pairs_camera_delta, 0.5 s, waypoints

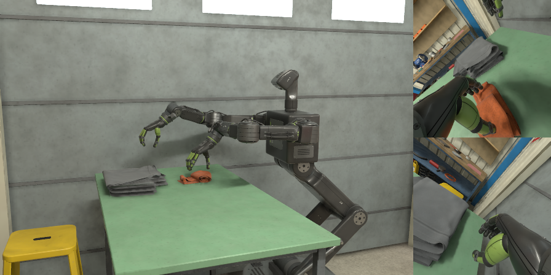R -298 35 2025, -16 98 10, -95 -13 -29, 40, tips 15 19 125, 21 74 126, 4 74 125, -13 75 122, -28 76 109. L -40 146 1920, -4 99 14, 94 -1 33, 83, tips 15 2 124, 21 -96 126, 4 -96 126, -13 -96 122, -28 -96 106. Base. Camera 1329, 0 -99 -16

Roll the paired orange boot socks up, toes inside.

R: position x=+0 y=+0 z=+0 rotation rx=+0.1 ry=+0.0 rz=+0.0 grip=-1 thumb thumb_x=+0 thumb_y=+0 thumb_z=+0 index index_x=+0 index_y=+0 index_z=+0 middle middle_x=+0 middle_y=+0 middle_z=+0 ring ring_x=+0 ring_y=+0 ring_z=+0 little little_x=+0 little_y=+0 little_z=+0 | L: position x=+13 y=+4 z=+5 rotation rx=+0.0 ry=+0.0 rz=-0.1 grip=+12 thumb thumb_x=+0 thumb_y=+8 thumb_z=-1 index index_x=+0 index_y=-7 index_z=-1 middle middle_x=+0 middle_y=-8 middle_z=+0 ring ring_x=+0 ring_y=-8 ring_z=+0 little little_x=-1 little_y=-7 little_z=-3
